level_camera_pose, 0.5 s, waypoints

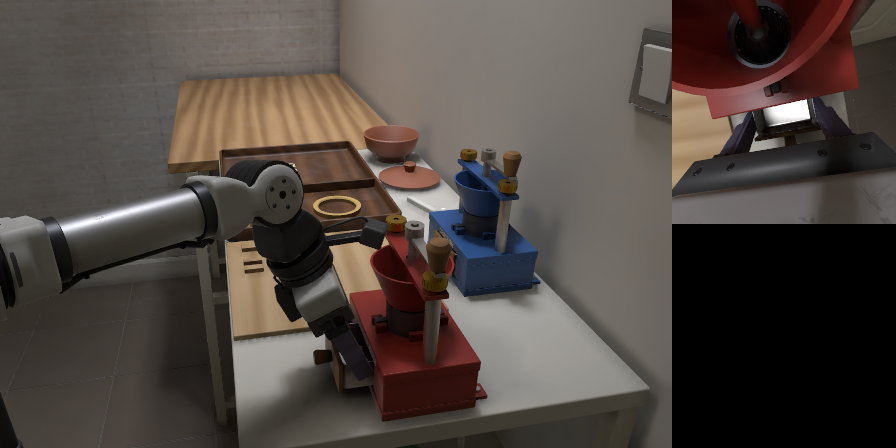R 17 433 562, 41 91 7, 20 -1 -98, 76. Camera 1328, 0 44 90, 100 1 0
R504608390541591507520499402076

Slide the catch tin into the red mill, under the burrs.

R504608390541591507520499402094
